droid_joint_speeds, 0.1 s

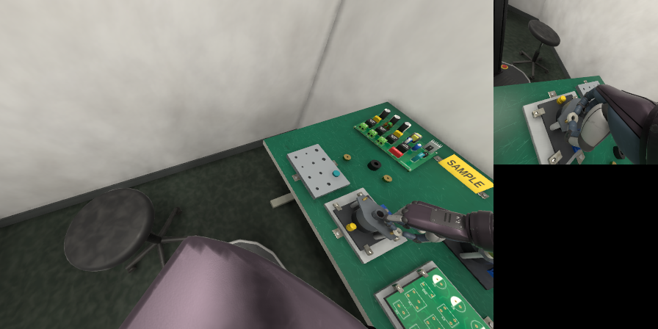R joints 101 83 -109 122 115 -57 -53, 357 -229 842, 0 -1 -100, 14 99 0, 6, tips 15 25 91, 16 50 91, 5 36 57, -8 34 51, -18 34 46. Torso joints 544. Base. Camera 110 33 1252, 47 28 -84, 51 -86 0

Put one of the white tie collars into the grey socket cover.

[-0.06, 0.00, -0.03, 0.00, -0.03, 0.06, -0.03, 0.97, 0.000, 0.000, 0.000, 0.000, 0.000, 0.000, 0.000, 0.000, 0.000, 0.000, 0.000, 0.000, 0.000, 0.000, 0.000, 0.000, 0.000, 0.000, 0.00]
